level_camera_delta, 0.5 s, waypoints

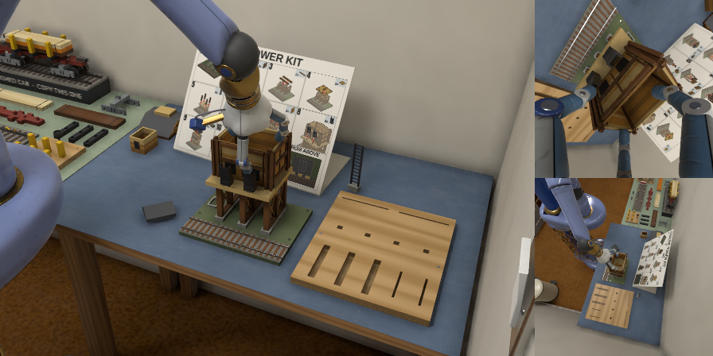R -21 541 917, 10 89 44, 20 -45 87, 88, tips 0 -52 146, 44 26 146, -45 27 146. Base. Camera 733, 1 56 83, 100 -1 0

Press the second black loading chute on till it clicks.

R499510502501500502501t500500500i500500500m500498500 B500500500
